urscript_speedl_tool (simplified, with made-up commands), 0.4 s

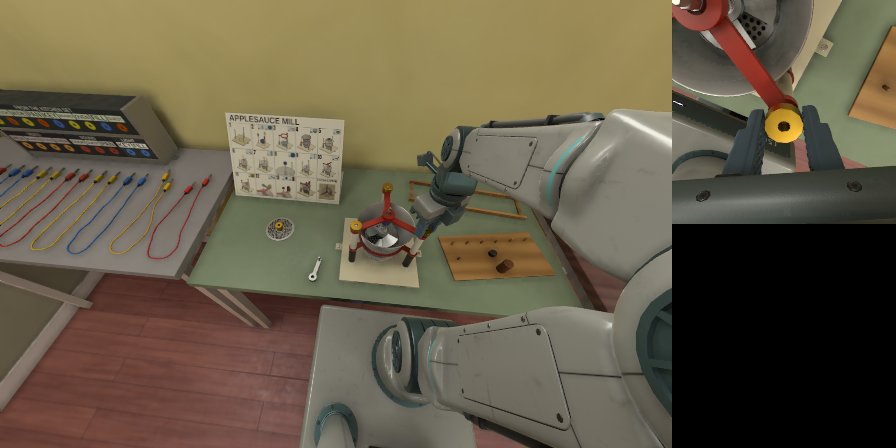R 217 446 306, 0 100 0, 91 0 42, 28. Base. Camera 651, 0 81 59, 100 0 0

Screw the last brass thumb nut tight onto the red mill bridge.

speedl(in_tool([0.000, 0.000, 0.005, 0.00, 0.00, 1.63]), a=5)
rq_move(221)
set_base([0.000, 0.000, 0.000])
